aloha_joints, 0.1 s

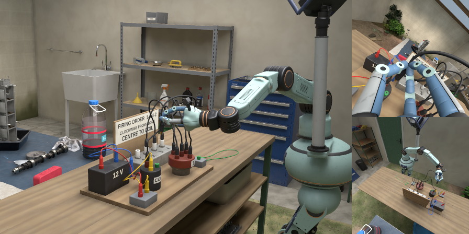R joints -74 62 54 81 -71 21, 419 676 1150, 99 9 -10, 10 -99 9, 0, tips 0 -14 147, 6 1 149, -4 1 148. Torso joints 311. Base. Camera -285 1874 1491, 47 -85 -24, -87 -49 3
[-1.300, 1.075, 0.936, 1.418, -1.238, 0.364, 0.00, 0.000, -0.014, 0.147, 0.006, 0.001, 0.149, -0.004, 0.001, 0.148, 0.311, 0.000, 0.000, 0.000]

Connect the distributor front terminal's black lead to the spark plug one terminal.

[-1.251, 1.075, 0.845, 1.425, -1.182, 0.276, 0.42, 0.000, 0.022, 0.119, -0.039, -0.023, 0.095, 0.040, -0.023, 0.096, 0.311, 0.000, 0.000, 0.000]
